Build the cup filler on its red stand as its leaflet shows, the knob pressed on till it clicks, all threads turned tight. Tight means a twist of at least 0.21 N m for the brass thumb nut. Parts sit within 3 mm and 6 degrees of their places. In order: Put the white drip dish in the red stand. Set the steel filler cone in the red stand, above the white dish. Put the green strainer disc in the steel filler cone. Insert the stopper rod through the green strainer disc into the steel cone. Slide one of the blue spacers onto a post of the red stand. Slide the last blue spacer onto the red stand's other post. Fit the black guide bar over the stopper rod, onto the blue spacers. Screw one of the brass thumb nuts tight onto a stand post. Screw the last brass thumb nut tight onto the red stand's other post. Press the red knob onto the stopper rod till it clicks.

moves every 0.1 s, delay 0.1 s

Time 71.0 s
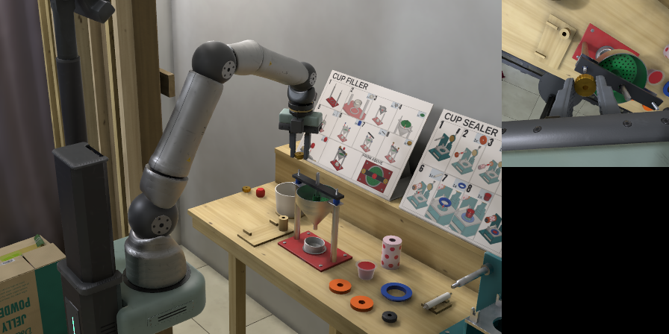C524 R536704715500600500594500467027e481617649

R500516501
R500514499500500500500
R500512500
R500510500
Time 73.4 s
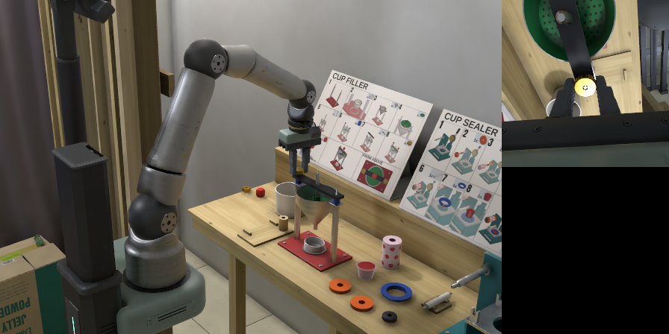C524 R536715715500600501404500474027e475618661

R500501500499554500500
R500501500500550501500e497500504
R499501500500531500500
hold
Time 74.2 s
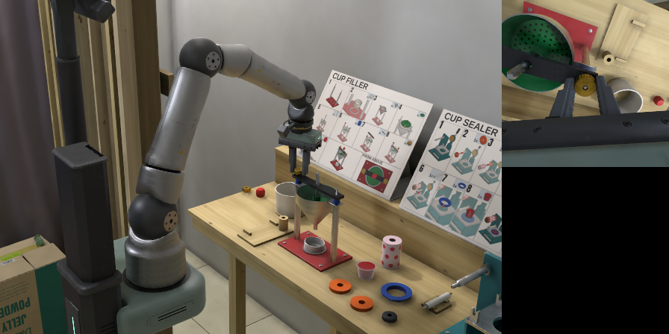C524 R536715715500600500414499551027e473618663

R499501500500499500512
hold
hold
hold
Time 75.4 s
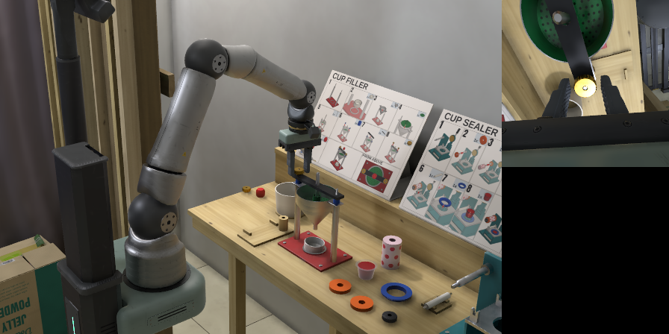C524 R536716715500600500421500439039e477618659

R500500500500446500500
R500500500500446500500
R500500500500446500500
R500500500500446500500
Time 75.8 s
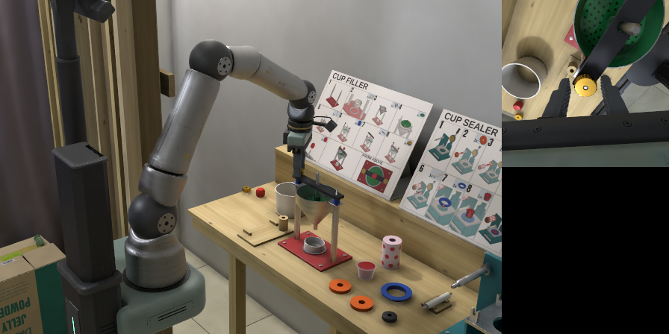C524 R536716715500600500492500400039e479618656

R500500500500446500500
R500500500501447500500
R500500500501447500500
R500501500500446500500
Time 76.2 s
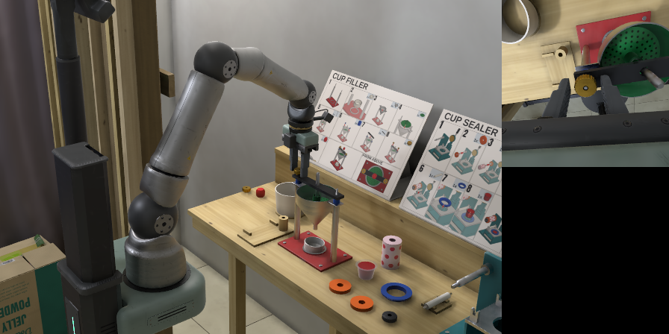C524 R536716715499600501568501427039e482618653

R500501500500446500500
R500500500500446500500e510502490
R500500500500446499500
R500500500501446500500
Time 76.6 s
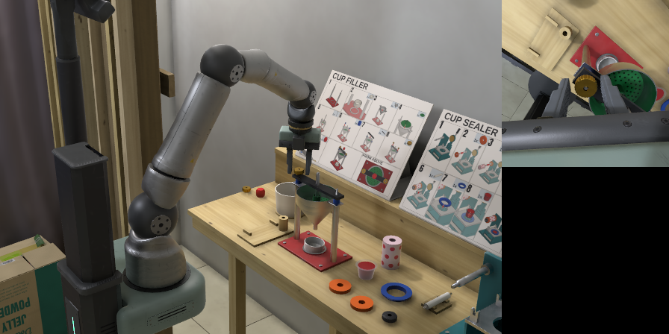C524 R536716715500600500600500502039e487619650

R500500500500446500500
R500500500500446499500
R500500500501446500500
R500500500501446500500
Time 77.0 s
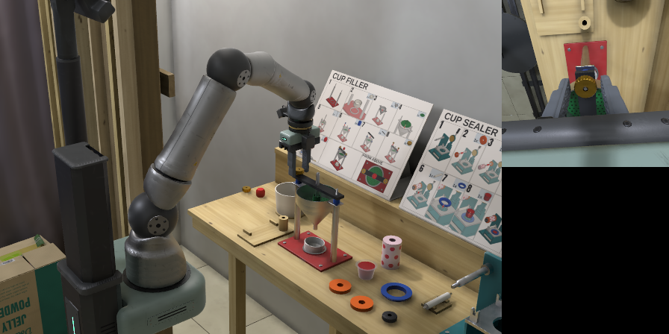C524 R536716715499600500565500576039e490620646

R500500500500447500500
R500500500500447500500
R500500500500446500500
R500500500501446500500
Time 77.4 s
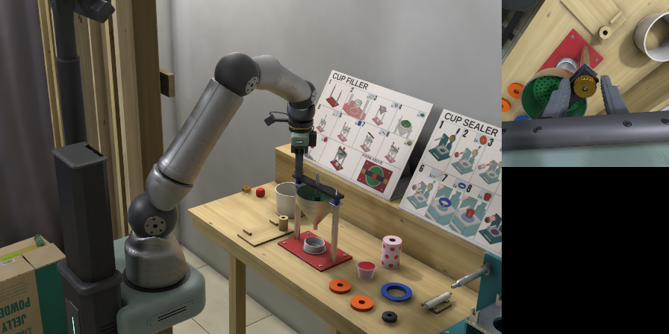C524 R536716715499600500488500599039e495622642

R500500500501450500500
R500500499500469500500e510505492
R500500500
R500501500500499500500
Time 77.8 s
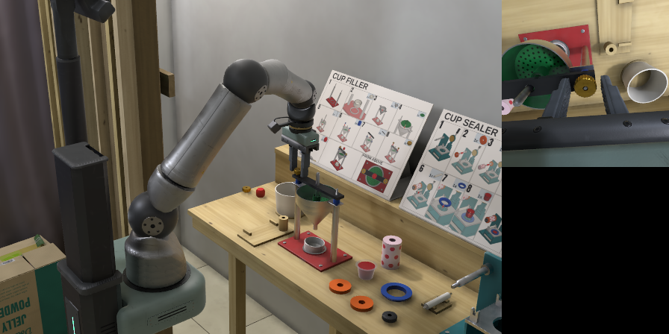C524 R536716715499600500443499582039e499624639

hold
hold
R500499501
R500499501500500499461
R500499500
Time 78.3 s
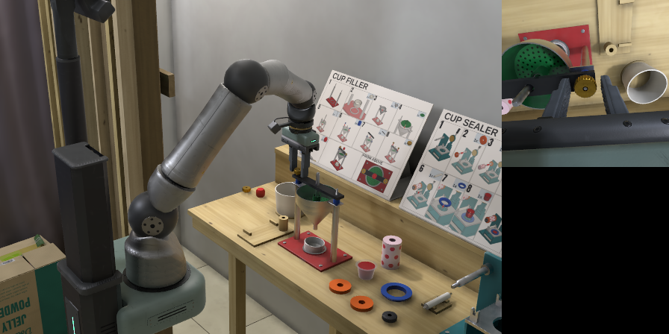C524 R536716715499600500443499582037e499624639

hold
hold
R500499500500504500500
R500499500500523500500
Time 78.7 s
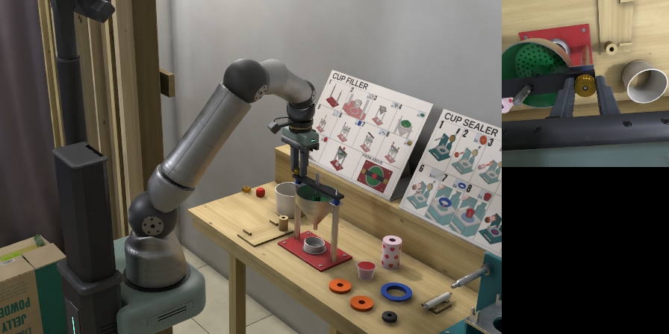C524 R536716715500600500445500583026e499624639

R500499500500544500500
R500499500500553500500
R500499500500554500500
R500499500500554500500
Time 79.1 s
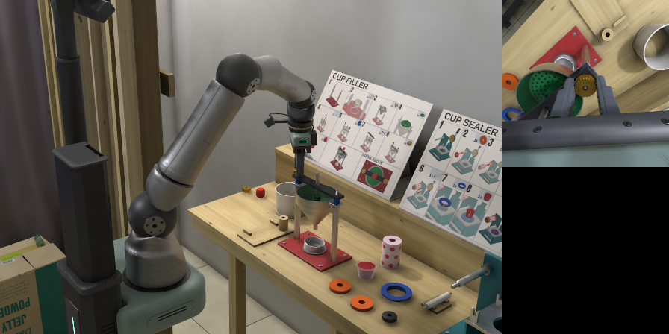C524 R536716715500600500516500599026e493621643

R500499500500554500500
R500499500500554500500
R500499501500554500500
R500499501500554500500
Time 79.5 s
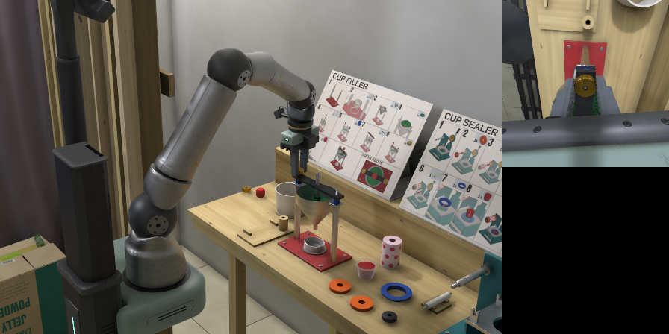C524 R536716715500600500584500554026e489620648

R500499501500554500500
R500499500500554500500
R500499500500554500500
R500499501500553500500
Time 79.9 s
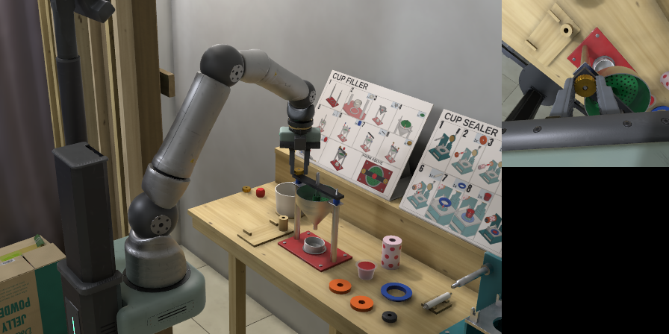C524 R536716715500600500596500474026e484619651

R500499501500553500500
R500499501501554500500
R500499500501554500500
R500499500500554500500
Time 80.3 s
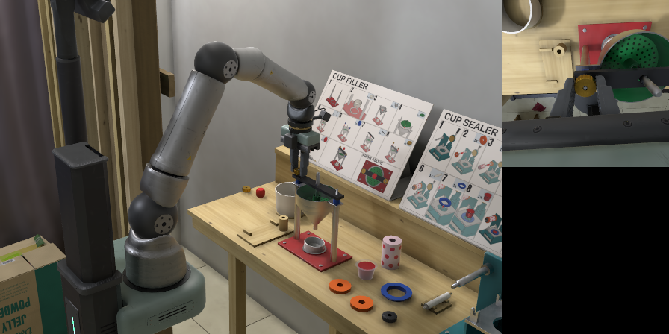C524 R536716715500600500546500411026e481618654

R500499501500554500500
R500499501500554500500
R500499500500554500500
R500499500500554500500e495500503
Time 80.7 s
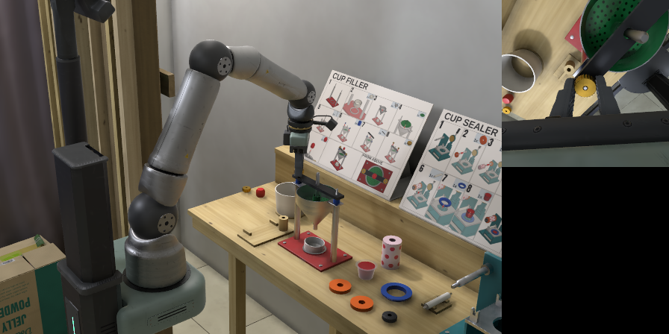C524 R536716715500600500465500406026e478618658

R500499500500554500500
R500499500500554500500
R500499500500554500500
R500499500500554500500
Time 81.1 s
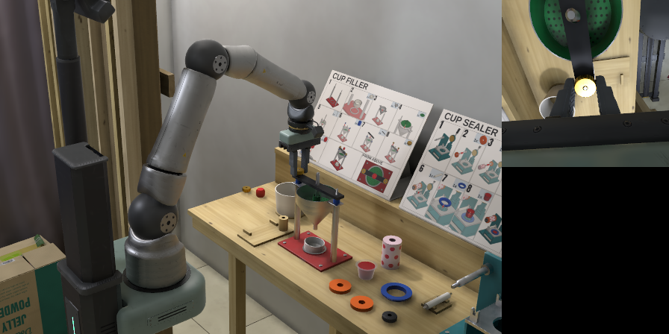C524 R536716715500600500407500464026e476618660

R500499500500554500500
R500499500500554500500
R500499500500550500500
R500499500500531500500
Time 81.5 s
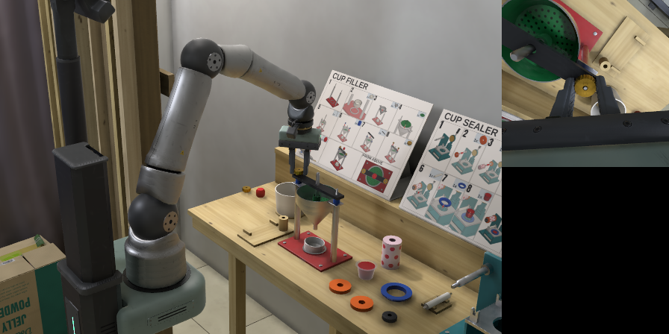C524 R536716715500600500409500542026e473619663

R500499500500511500500
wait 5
R500498500
hold
hold
R500498500500500500513
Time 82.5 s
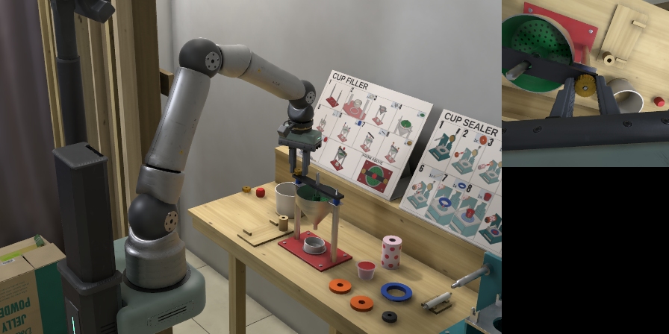C524 R536716715500600500414500551026e472619664

hold
hold
hold
R500501500500487500500
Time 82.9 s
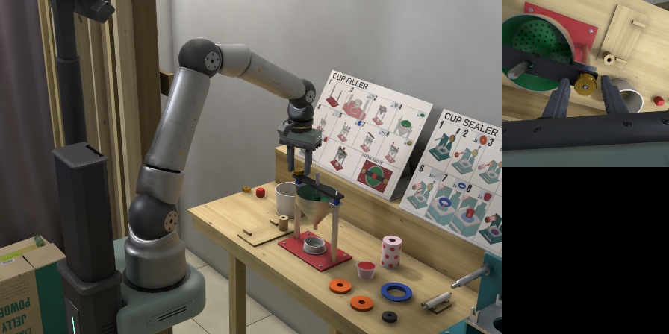C524 R536715715500600500414500551039e472618664

R499501500500465500500
R499500500500451500500
R500500500500447500500
R500500500500446500500
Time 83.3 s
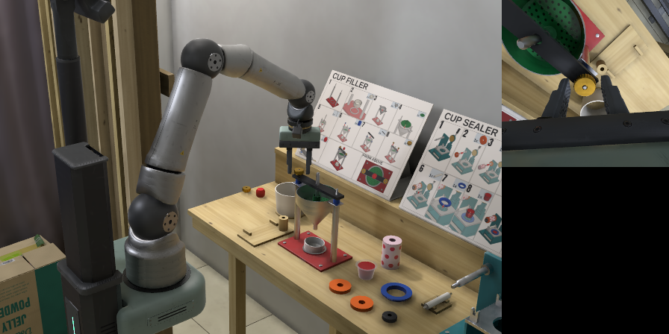C524 R536715715500600500401500487039e474618661

R500500500500446500500
R500500500500446500500
R500500500500446500500
R500500500500446500500
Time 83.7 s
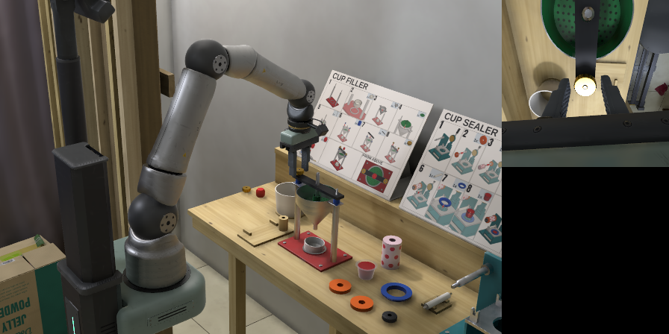C524 R536715715500600500443500418039e477618658

R500500500500446500500
R500500500500446500500
R500500500500446500500e510501492
R500500500500446500500
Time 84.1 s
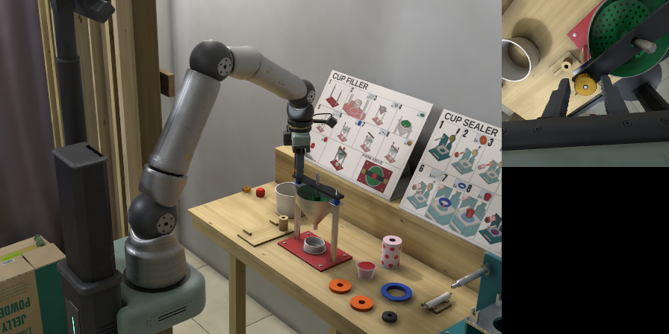C524 R536715715500600500523500403039e480618655

R500500500500446500500
R500500500499446500500
R500500500499446500500
R500500500500446500500
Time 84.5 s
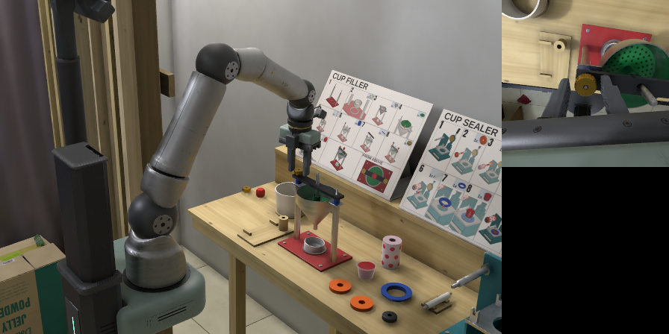C524 R536715715500600500588500452039e484619652

R500500500500447500500
R500500500500446500500
R500500500500446500500
R500500500500446500500
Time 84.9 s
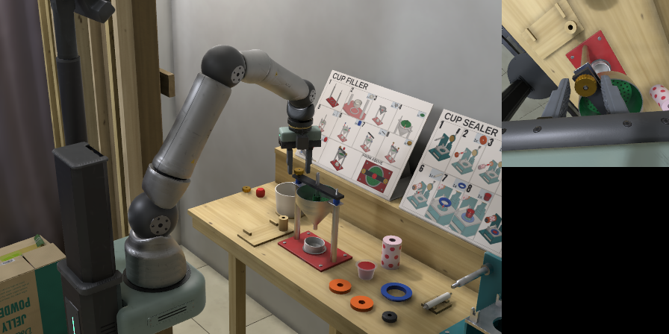C524 R536715715500600500594500533039e487619649

R500501500500446500500
R500500500500446500500e512504490
R500500500500446500500
R501500500500447500500
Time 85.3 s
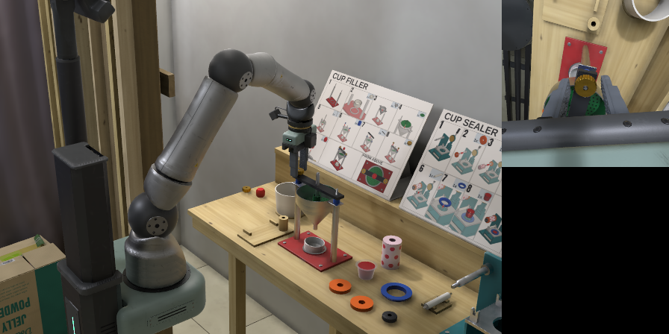C524 R536715715500600500539500592039e492621645

R500500500500447500500
R500500500500446500500
R500500500500446500500
R500500500500459500500
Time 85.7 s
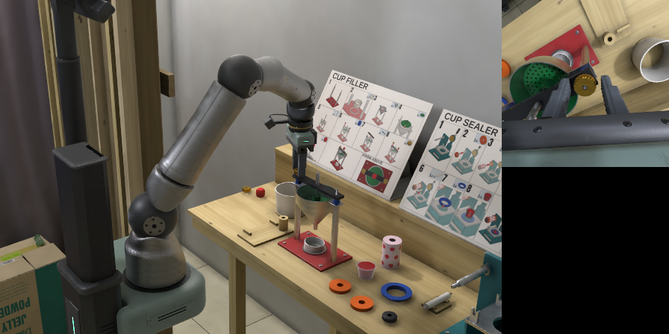C524 R536715715500600500458500591039e497623641

R500500500500481500500
hold
hold
hold
R500500500500500500500
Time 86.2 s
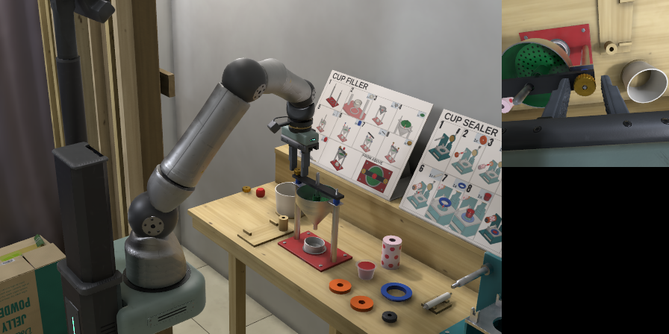C524 R536715715500600500443500582039e498624640

hold
R500501500
R500501500500500500460
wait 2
R500500500
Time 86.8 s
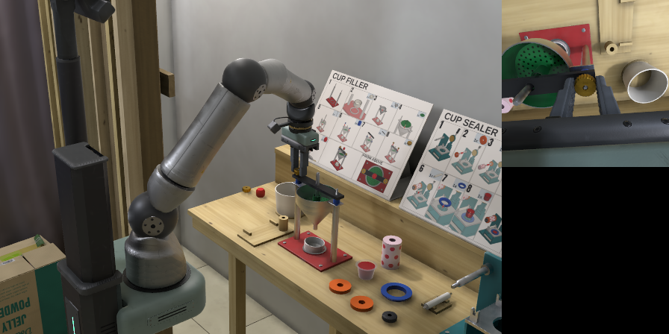C524 R536716715500600500443500582026e498624640

R500500500500504500500
R500500500501523500500
R500500500501544500500
R500500500500552500500
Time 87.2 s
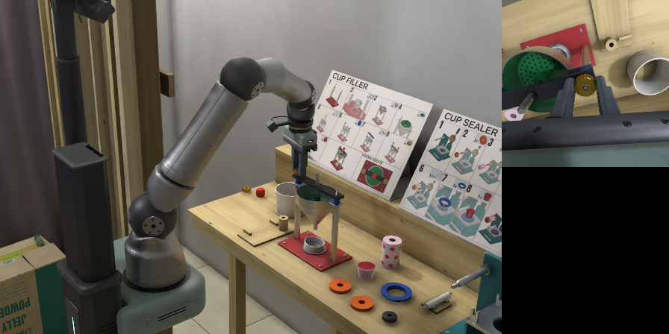C524 R536716715500600500475500597026e495623641

R500500500500553500500
R500500500500554500500
R500500500500554500500
R500500500500554500500
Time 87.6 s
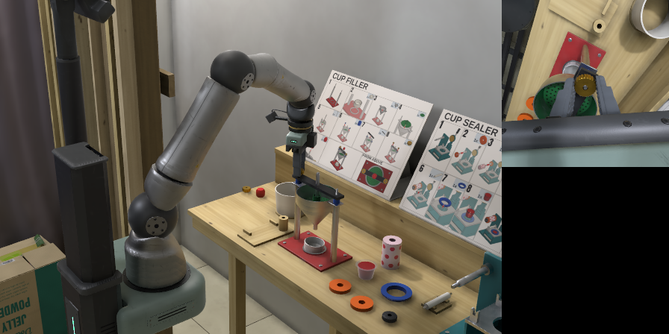C524 R536716715500600500555500584026e490620646

R500500500500554500500
R500500500500554500500
R500500500500554500500
R500500500500554500500
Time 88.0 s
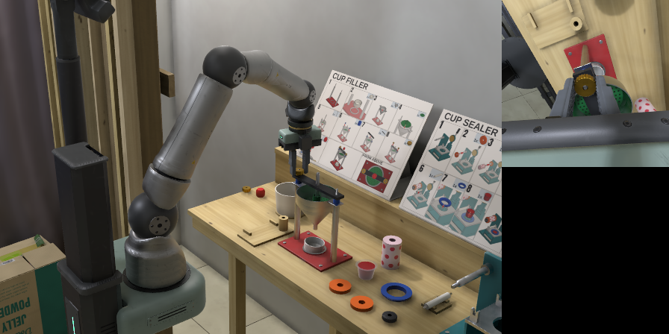C524 R536716715500600500599500515026e486619650

R500500500500554500500
R500500500501554500500
R500500500500554500500
R500500500500554500500
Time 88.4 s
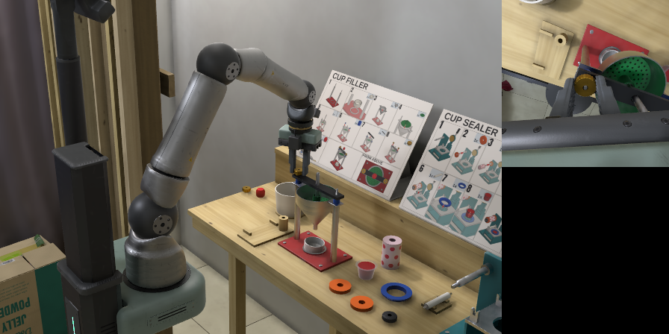C524 R536716715500600500578500437026e482618653

R500500500500554500500
R500500500500554500500
R500500500500554500500e496499504
R500500500500554500500
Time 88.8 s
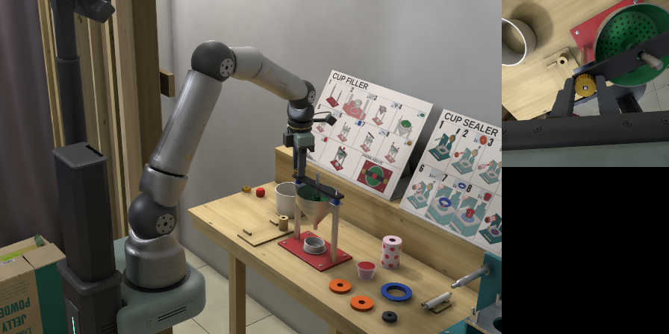C524 R536716715500600500505500400026e480618656

R500500500500554500500
R500500500500554500500
R500500500500554500500
R500500500500554500500
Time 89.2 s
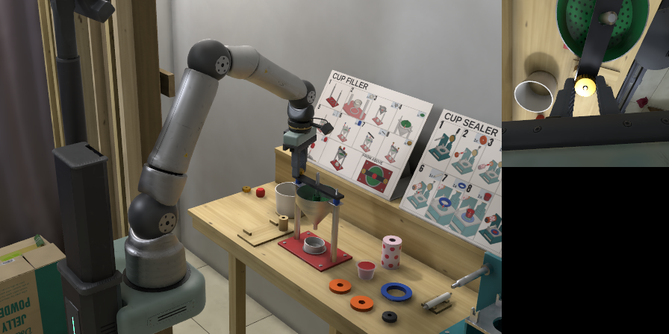C524 R536716715500600500429500429026e477618659

R500500500500554500500
R500500500500554500500
R500500500500553500500
R500500500500553500500
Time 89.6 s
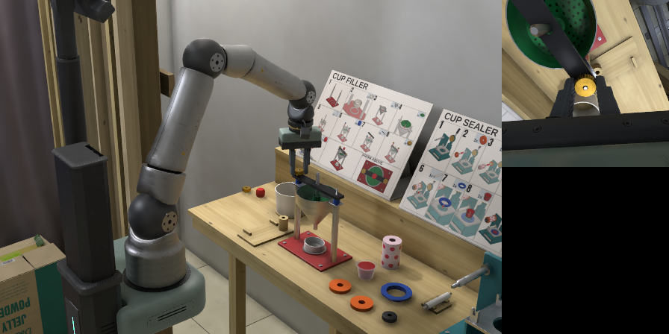C524 R536716715500600500400500504026e474618662

R500500500500551500500
R500500500500531500500
R500500500500510500500
hold
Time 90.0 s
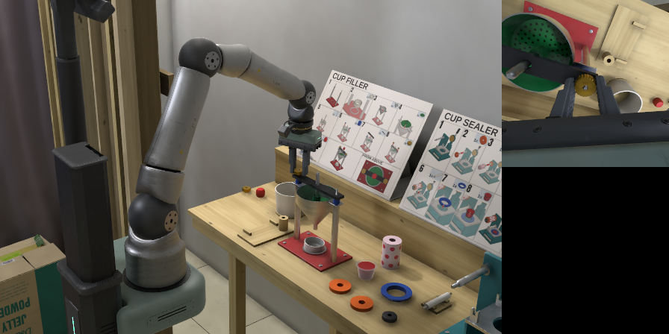C524 R536716715500600500414500551026e472618664

hold
hold
hold
R500501500
hold
hold
R500501500500500500513
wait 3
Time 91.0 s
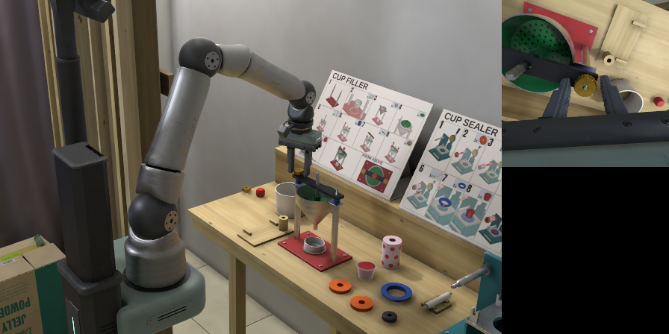C524 R536716715500600500414500551039e472619664

R500500500500488500500
R500500500500465500500
R500500500500451500500
R500500500500447500500
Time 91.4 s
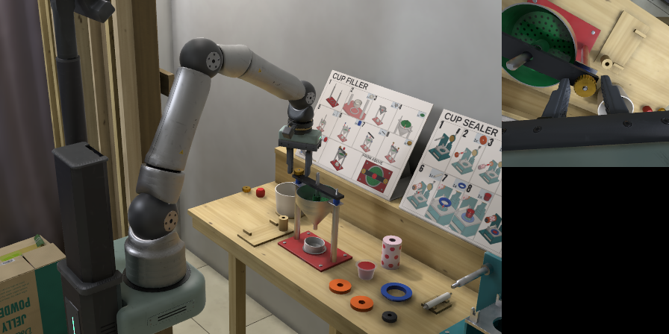C524 R536716715500600500402500518039e474618663

R500500500500446500500
R500500500500446500500
R500500500501446500500
R500500500500446500500
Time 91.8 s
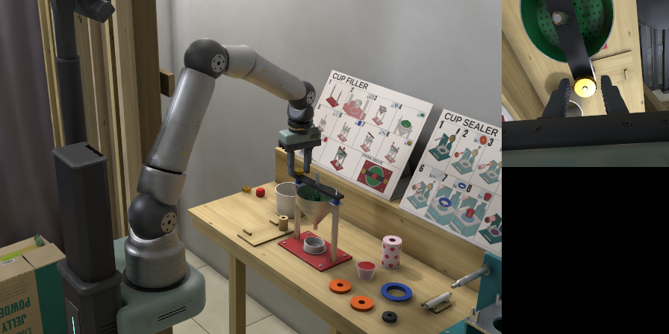C524 R536716715500600500421500439039e477618659

R500500500500446500500
R500500500500446500500
R500500500500446500500
R500500500500446500500e510501491
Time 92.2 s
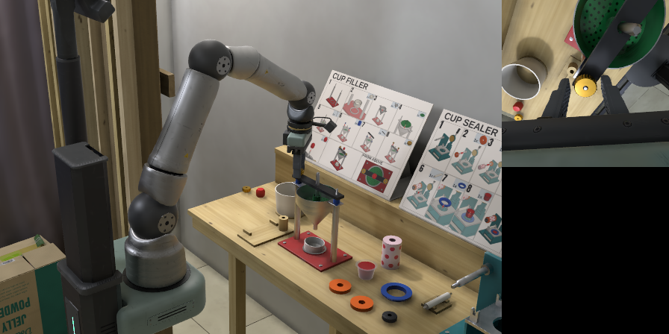C524 R536716715500600500492500400039e479618656

R500500500500446500500
R501500499500446500500
R500500500500446500500
R500500500500447500500
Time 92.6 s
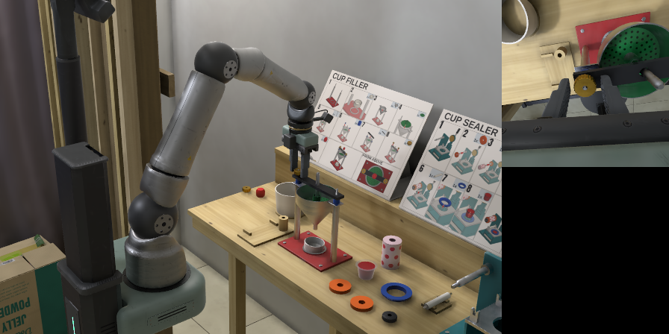C524 R536716715500600500569500428039e483618653

R500500500500446500500
R500500500500446500500
R500500500500446500500
R500500500500446500500
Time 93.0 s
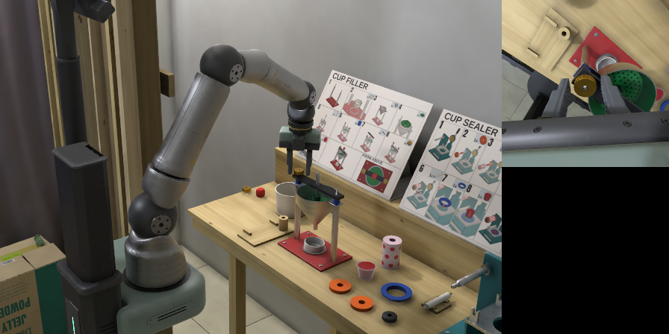C524 R536716715500600500600500502039e487619649

R500500500500446499500
R500500500500446499500
R500500500500446500500
R500501500500446500500
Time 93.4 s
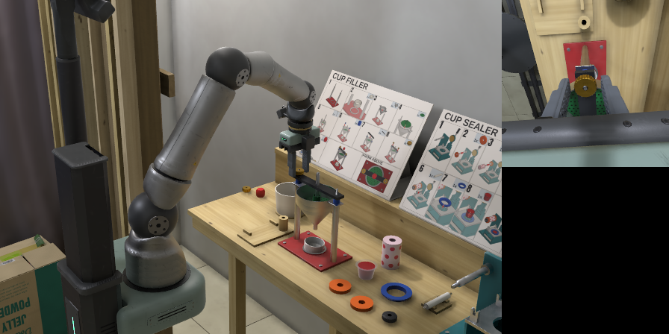C524 R536716715500600500565500576039e490620646

R500500500500447500500e513506489
R500500500500447500500
R501501500500446500500
R500500500500446500500
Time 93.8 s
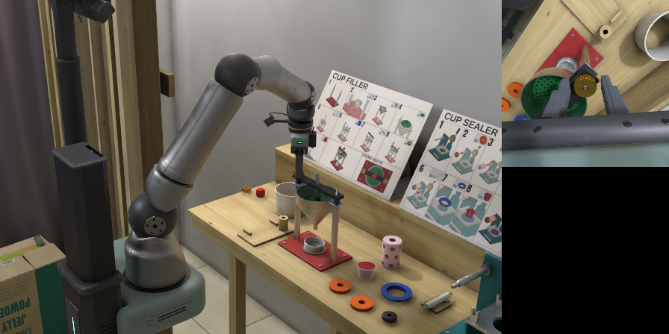C524 R536716715500600500488500599039e496623641

R500500500500459500500
R500500500500481500500
hold
hold
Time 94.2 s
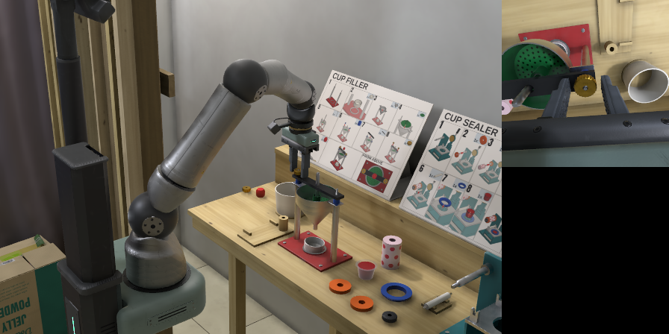C524 R536716715500600500443500582039e499624639

hold
R500500500500500500461
hold
hold
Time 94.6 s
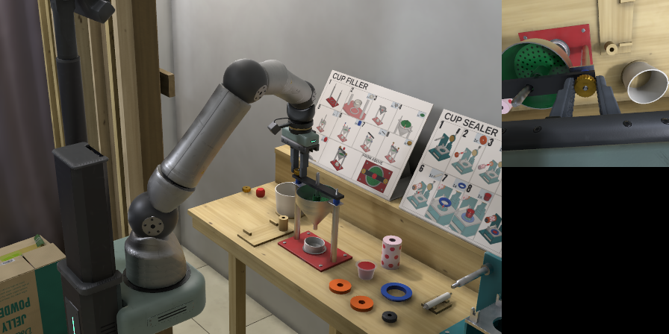C524 R536716715500600500443500582027e499624639

hold
R500500500500513500500
R500500500500535500500
R500500500500549500500
R500500500500553500500
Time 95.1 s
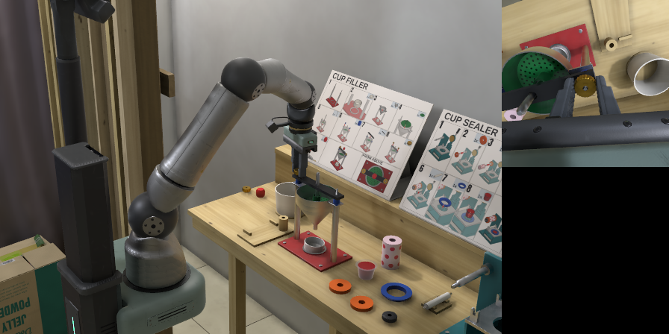C524 R536716715500600500475500597027e495623642

R500500500500554500500
R500500500500554500500
R500500500500554500500
R500500500500554500500
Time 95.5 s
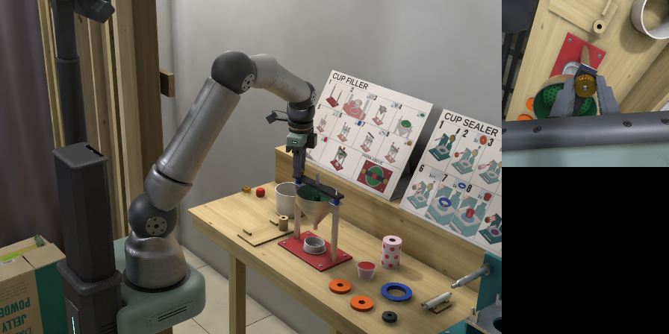C524 R536716715500600500555500584027e490620646

R500500500500554500500
R500500500500554500500
R500500500500554500500
R500500500500554500500
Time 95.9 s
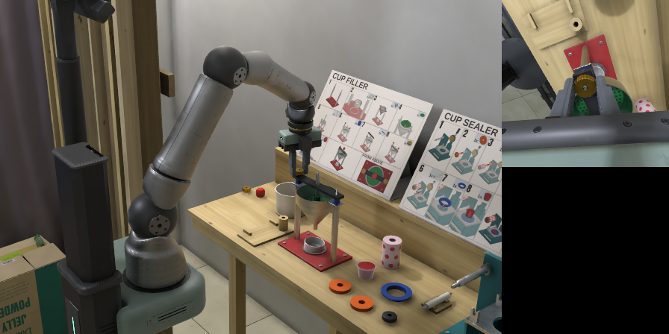C524 R536716715500600500599500515027e486619650

R500500500500554500500
R500500500500553500500
R500500500500553500500
R500500500500554501500
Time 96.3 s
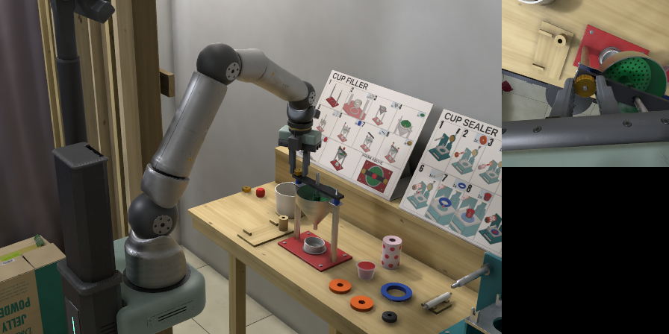C524 R536716715500600500578500437027e482618653

R500500500500554501500
R500500500500554500500
R500500500500554500500
R500500500500554500500e496499504
